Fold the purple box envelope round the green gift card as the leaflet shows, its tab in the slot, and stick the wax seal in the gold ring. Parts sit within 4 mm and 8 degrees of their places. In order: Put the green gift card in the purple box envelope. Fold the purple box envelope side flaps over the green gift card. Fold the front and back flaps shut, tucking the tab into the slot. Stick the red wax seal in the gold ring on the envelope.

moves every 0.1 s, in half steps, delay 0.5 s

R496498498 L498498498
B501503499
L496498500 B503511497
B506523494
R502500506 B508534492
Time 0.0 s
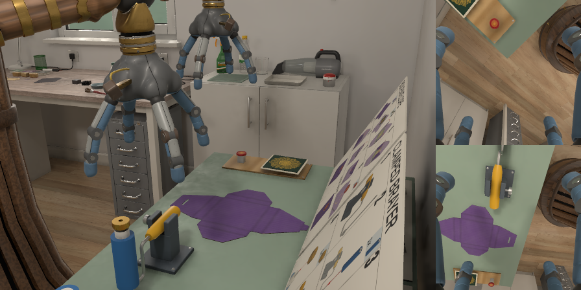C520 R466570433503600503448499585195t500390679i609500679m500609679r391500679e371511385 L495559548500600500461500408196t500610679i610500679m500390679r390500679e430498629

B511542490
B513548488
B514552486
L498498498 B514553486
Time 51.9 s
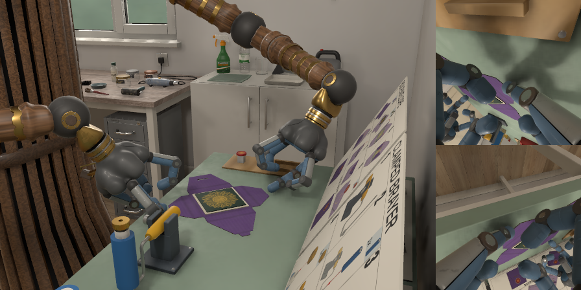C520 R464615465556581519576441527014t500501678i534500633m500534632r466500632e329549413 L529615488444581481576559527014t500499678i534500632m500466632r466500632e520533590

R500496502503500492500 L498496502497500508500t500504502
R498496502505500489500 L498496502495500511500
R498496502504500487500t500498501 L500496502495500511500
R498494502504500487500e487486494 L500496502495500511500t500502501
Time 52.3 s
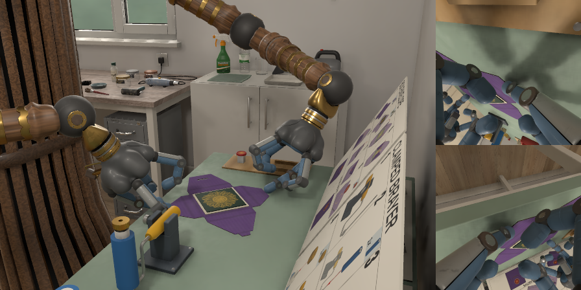C520 R466615465555581519576441527014t500500678i534500633m500534632r466500632e331550413 L527615487444581480576559527014t500499679i534500632m500466632r466500632e519534591

R498496502503500492500e496480482 L498496502497500508500
R498496500501500494500t500503498e500482484 L498496502497500508500
R498496502501500496500e501490490 Lt500496498
Rt500503498 L498498500
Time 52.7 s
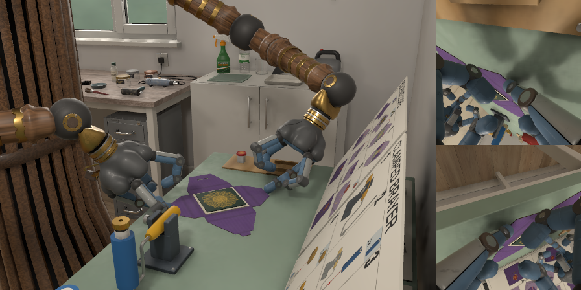C520 R467614466560577521573436525017t500497680i534500633m500534632r466500632e326549414 L527614487439576478572564526018t500503681i534500632m500466632r466500632e519535590

Rt500503498 L496494501t500495497
R503496504t500504498 Lt500496497
Lt500496497
Rt500504498 L494498501t500496497
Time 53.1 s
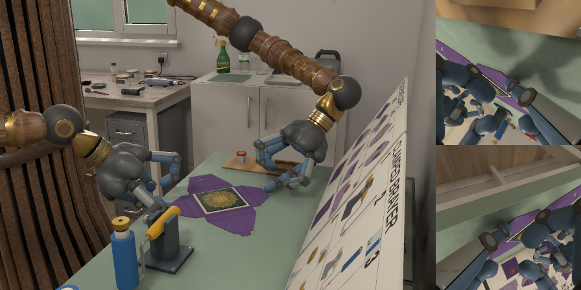C520 R467614465565573522569431524017t500497680i534500633m500534632r466500632e325546412 L527614487434572477568570524020t500505682i534500632m500466632r466500632e518536588

R503498504t500504498
R503496504t500505497 L494496501t500496498
Lt500496498
R503496506 L492498499t500496498
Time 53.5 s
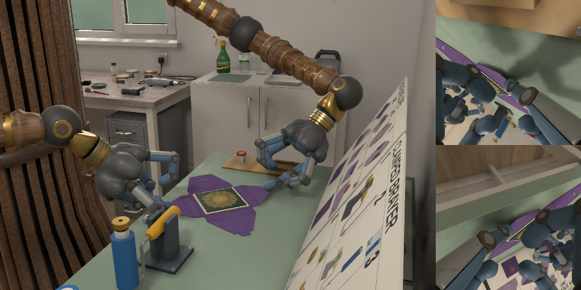C520 R466613465565572523568431524016t500498680i534500633m500534632r466500632e325545411 L527613487435572477568570524018t500503680i534500632m500466632r466500632e518535588

R505496505 L492496499
R505494505 L492496499
R507494505 L490496499t500497499
R507496505t500501500 L490496499
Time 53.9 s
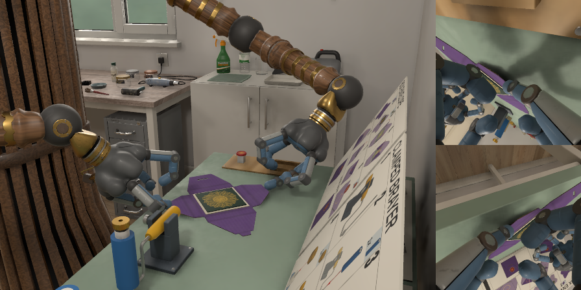C520 R466613465565573523568431524014t500500679i534500633m500534632r466500632e325545411 L527613487435572477568570524016t500500678i534500632m500466632r466500632e518535589

R507494505 L490494499t500499500
R507494505t500499500 L490494497t500501500
R507492505t500499500 L488494498t500502501
R509490505t500498501 L488492500t500502501
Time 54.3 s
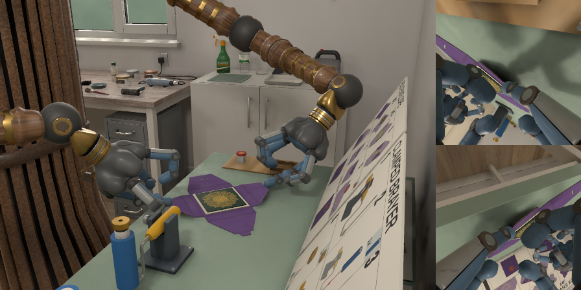C520 R467612466565573523568431524013t500502678i534500633m500534632r466500632e325545411 L527612487435572477568569524013t500498677i534500632m500466632r466500632e518535589

R509488505 L492488501t500502501
R509486507t500499501 L490486499
R511486507498500502500 L486484498501500496500e506490503
R513486506497500505500 L483484496501500494500e509486505
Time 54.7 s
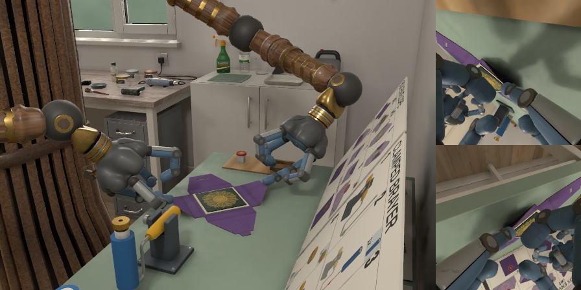C520 R468611466565572523568431524012t500502677i534500633m500534632r466500632e326546411 L525611486434572477568570524012t500497677i534500632m500466632r466500632e518535589

R517486508497500508500 L481486495503500492500e506490503
R522486511497500510500 L479488495503500492500
R524490511497500508500 L475488493503500492500
R524492511495500509500 L473490494503500492500
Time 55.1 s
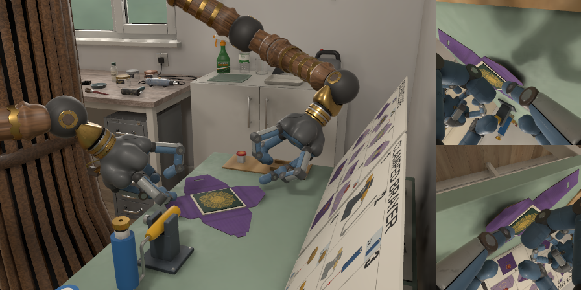C520 R470608467565573523569431524014t500500679i534500633m500534632r466500632e329546410 L523608485435572477568569524015t500499678i534500632m500466632r466500632e519535591

R526496511495500509500 L471496492503500492500
R528504512497500506500 L471504492503500492500
R524514511500500500500 L473514494500500500500
R515522508501500494500 L481522497497500506500
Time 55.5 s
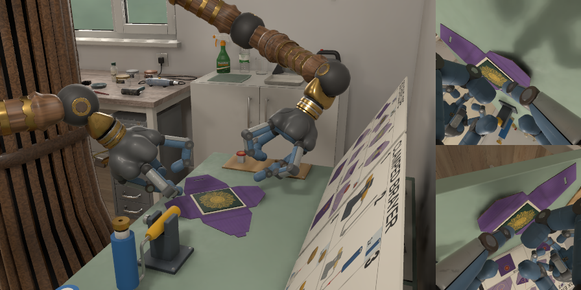C520 R474606468560577522573436525014t500500679i534500633m500534632r466500632e339548409 L519606484439577478572564526015t500500678i534500632m500466632r466500632e520533593

R509522507503500492500 L488522498497500508500
R505520503503502492500 L492520499497500508500
R502518502 L494518501e494508489
R500514502500500498500 L496514503e499500492
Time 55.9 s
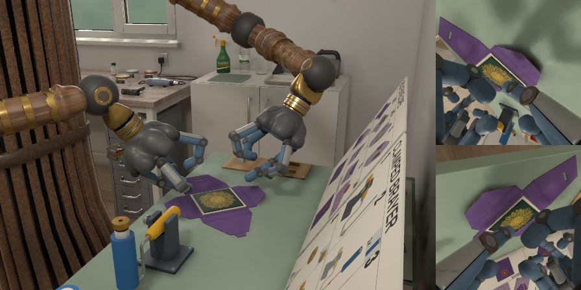C520 R480606470556581520576441527014t500500679i534500633m500534632r466500632e348551409 L513606482444581480576559527015t500500678i534500632m500466632r466500632e519534594

R498500502 L500500502
R494486501 L505486503
R485480496 L513480506
R477484493 L519484509
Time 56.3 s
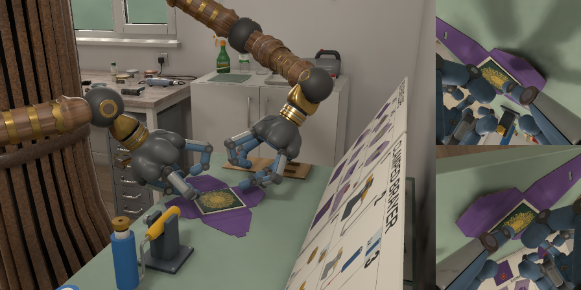C520 R482611471560577521573436525014t500500679i534500633m500534632r466500632e346554412 L511611481439577479572564526015t500500678i534500632m500466632r466500632e517537592

R471496492 L526496511500502498500
R469508492499500504500 L528508512501502496500
R475516493 L524516511501500496500
R481522495499500504500 L517520508501500496500
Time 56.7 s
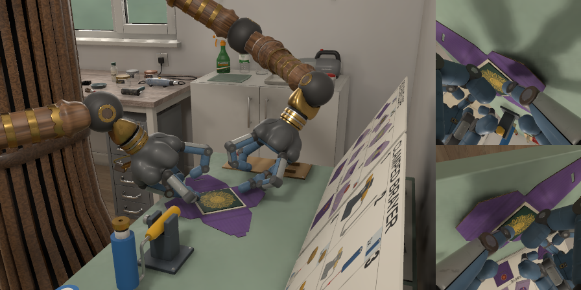C520 R482611471560577521573436525014t500500679i534500633m500534632r466500632e345553411 L512611481439576479572564526015t500500678i534500632m500466632r466500632e518536593

R490522497 L509520505
R496516501 L500516502
R498508502 L498510502
hold
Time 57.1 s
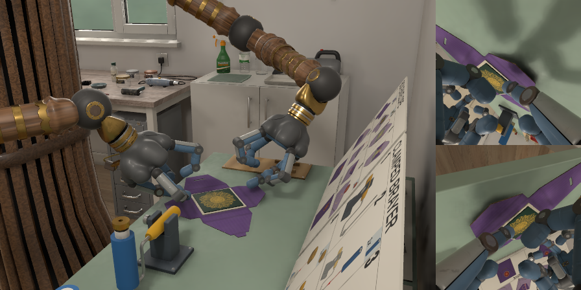C520 R476611469559578520574437526014t500500679i534500633m500534632r466500632e340550410 L518611483441578479573563526015t500500678i534500632m500466632r466500632e518535592

Rt500498501 Lt500501501
Lt500502501
R498498502 L498496502
R496490501498500502500 L502488502500500498500t500503502
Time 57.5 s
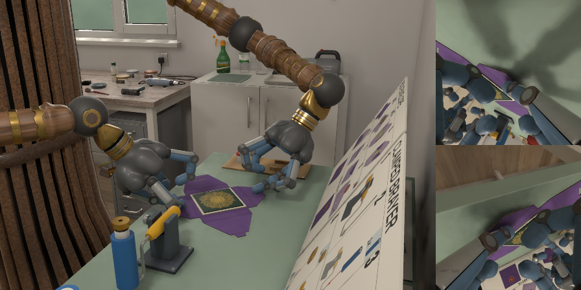C520 R474615468558579520574438526013t500501678i534500633m500534632r466500632e339550410 L519615484441579480574562526014t500499678i534500632m500466632r466500632e518536591

R492480497499500504500t500498501e505494491 L506480503501500496500e512484500
R475478491499500504500e486484488 L517478506501500496500t500500501e514480500
R455484484499500504500e468472486 L525484509501500496500t500499499e510484497
R449494483t500501500 L526492511e505490493
R454504488 L522502511e503494492
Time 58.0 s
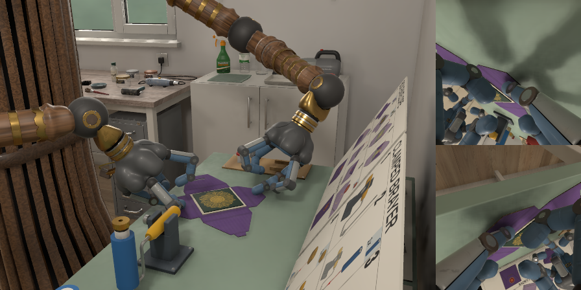C520 R474615468558579520575439526014t500501678i534500633m500534632r466500632e339550410 L519615484442579480574562526015t500500678i534500632m500466632r466500632e518536591

R469512492 L515512508
R485516496 L509516505
R496514501t500499500 L502516502
R498510502 L500510502
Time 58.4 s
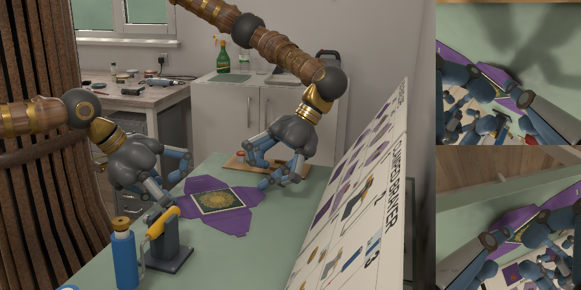C520 R467611465556581519576441526015t500499679i534500633m500534632r466500632e332545408 L524611485444581481576559527015t500500679i534500632m500466632r466500632e520532592

R498506502t500500499 L498504502
L498502502
R500502502t500499500
R500500502
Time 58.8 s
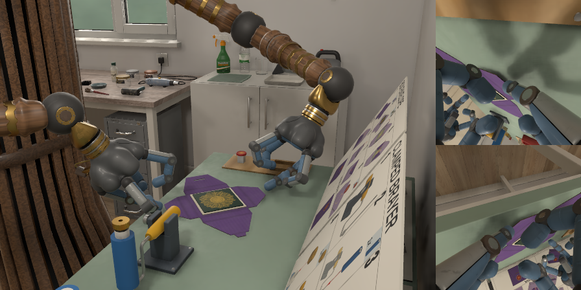C520 R461614463556581519576441526014t500500679i534500633m500534632r466500632e328543408 L527614486444581481576559527015t500500679i534500632m500466632r466500632e520533590

Rt500499501
Rt500500501
R500498502t500499501
R507496505 L492496501t500502501
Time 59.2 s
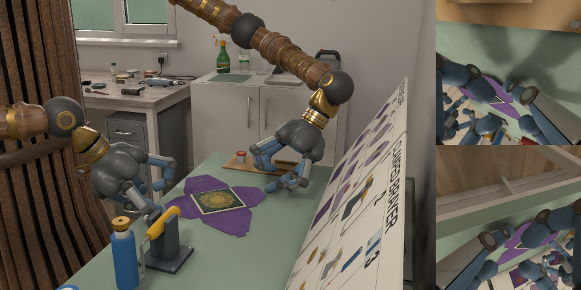C520 R461615463555581519577441526014t500501678i534500633m500534632r466500632e328543408 L527615486444581481576559527014t500499678i534500632m500466632r466500632e520533590

R511494509t500498501 L484492500
R511494509 L486492500t500501501
R509496507 L490496499
L492498499t500499500
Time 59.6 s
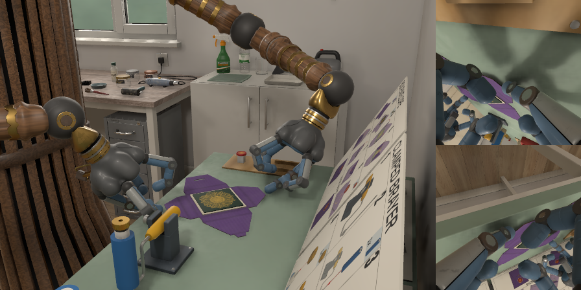C520 R462615463555581519577441526013t500501678i534500633m500534632r466500632e328543408 L527616486444581481576559527014t500499678i534500632m500466632r466500632e520533590

R505498503 L492498499
R503496504499500496500t500501499 L496498501498500502500t500499499
R500496502501500494500 L498496502497500506500
R500496502503500490500 L496496503495500509500
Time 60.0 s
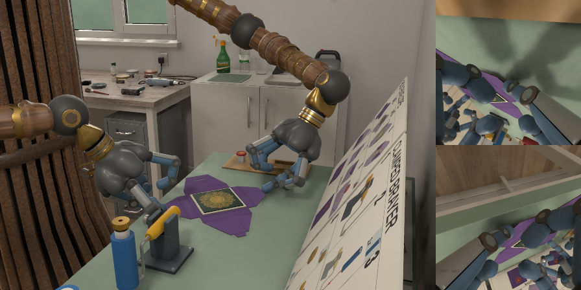C520 R464615465555581519577441526015t500499679i534500633m500534632r466500632e331545408 L525615486444581481576559527016t500501679i534500632m500466632r466500632e520534591

R500496502504500487500t500502499 L496496501495500511500t500498499
R498496502504498487500t500503498 L498496500496500513500t500497498
R498496502505498489500t500504498 L496496501496500513500t500496498
R500496502503500492500 L496498501497500508500t500496498
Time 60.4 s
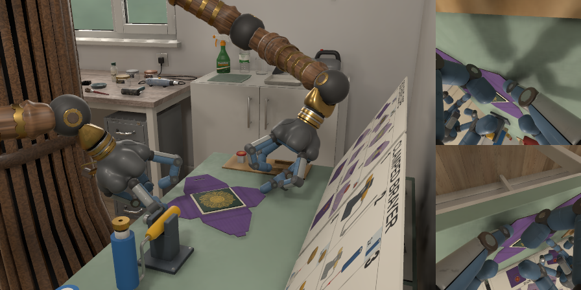C520 R464614465557580520575440526016t500499679i534500633m500534632r466500632e330545409 L524614486443580480575561526017t500502679i534500632m500466632r466500632e519534591

R503496504501500494500t500504498 L494496501499500506500
R503496504501500496500 L492494501499500504500t500497498
R503496504 L492496499t500497498
R505496503 L492498499
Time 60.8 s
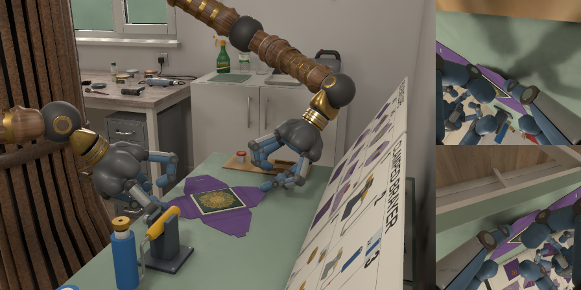C520 R464613465563574522570433525016t500499679i534500633m500534632r466500632e325544410 L524613486437574477570567524017t500501679i534500632m500466632r466500632e518536589

R505496505 L492496499
R505496505 L492496499
Rt500500501
R503498504t500499501 L494498499t500500501
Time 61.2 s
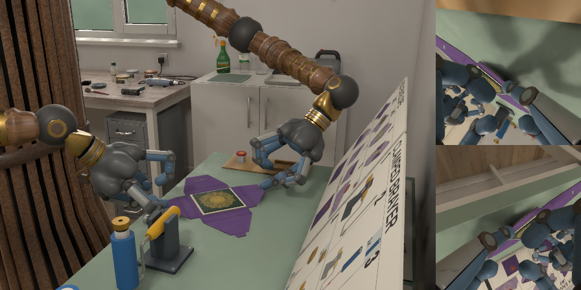C520 R465612465565572523568431524013t500501678i534500633m500534632r466500632e323543411 L524612486435572477568569524014t500499678i534500632m500466632r466500632e518536589

Lt500501501
R503500504t500503498 Lt500502502
Rt500499500 Lt500502501
hold
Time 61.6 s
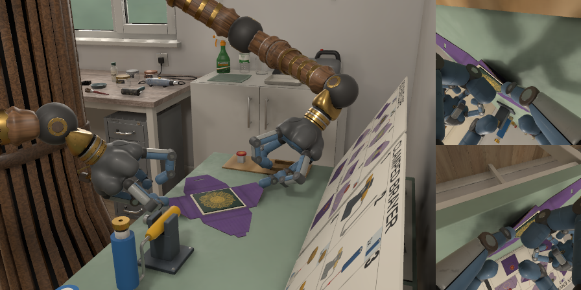C520 R465612465565572523568431524012t500503677i534500633m500534632r466500632e323544411 L524612485435572477568569524012t500497677i534500632m500466632r466500632e518536589

Rt500497501 Lt500504502
Rt500497501 Lt500502501
Rt500497501 Lt500503501
Lt500502501
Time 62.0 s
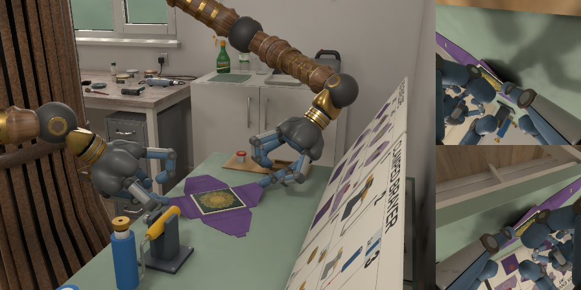C520 R465611465566572523568431524011t500503677i534500633m500534632r466500632e323543411 L524611485435572477568569524013t500498678i534500632m500466632r466500632e518536589

Rt500500501 Lt500501500
Lt500500499
hold
Lt500498499
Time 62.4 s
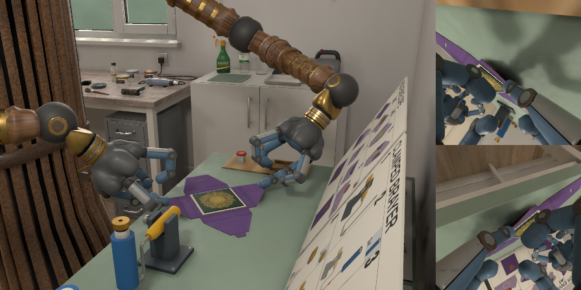C520 R465611465566572523568431524014t500500678i534500633m500534632r466500632e323543411 L524611485435572477568569524016t500501679i534500632m500466632r466500632e518536589

Rt500498501
hold
hold
Rt500499500 Lt500499500
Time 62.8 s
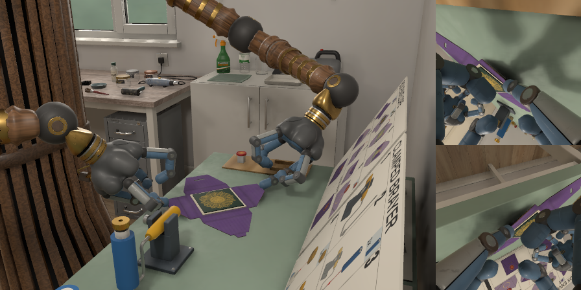C520 R465611465566572523568431524015t500500679i534500633m500534632r466500632e323543411 L524611485435572477568569524017t500502679i534500632m500466632r466500632e518536589

Rt500499500
Rt500501499
R505500503t500503498 L492500499
R505496505 L490498499
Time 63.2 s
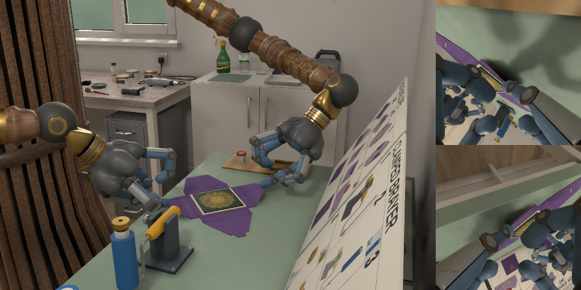C520 R465611465565572523568431524017t500498680i534500633m500534632r466500632e323543411 L524611485435572477568569524015t500500679i534500632m500466632r466500632e518536589

R507494505t500504498 L490496499t500501500
R509494507 L488494498e503494495
R509492507t500502499 L486492498t500502500
R511490507 L486490498t500503501
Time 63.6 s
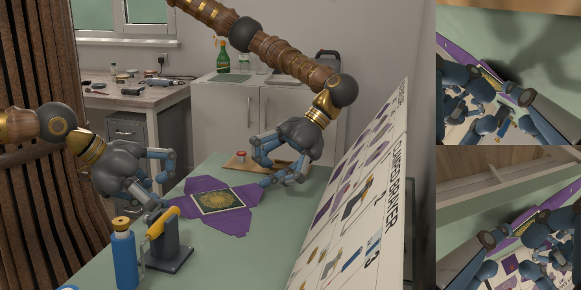C520 R465611465565572523568431524017t500497680i534500633m500534632r466500632e324543411 L524611485435572477568569524014t500499678i534500632m500466632r466500632e518536589

R513488506498500502500t500499501 L484488498500500498500
R513486508499500504500t500498501 L481486497501500496500t500501501
R517486510497500506500 L479486495503500494500
R521486509495500509500t500498501 L477486495503500492500
